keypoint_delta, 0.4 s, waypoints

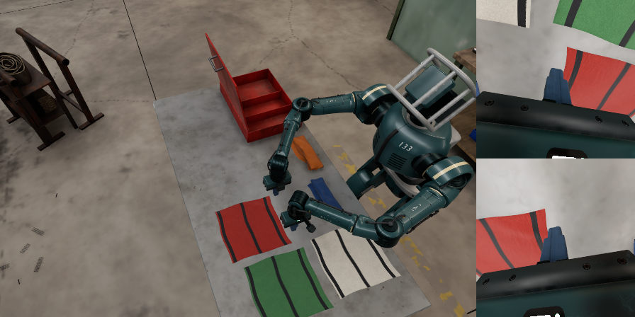R 131 1256 806, 0 100 1, 94 0 34, 0. L 190 1255 635, 0 100 0, -94 0 -33, 0. Base. Camera 1319, -2 78 62, 100 3 0

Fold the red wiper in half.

R481515492475499491526499510 L482515494475499491526499509 B500500500
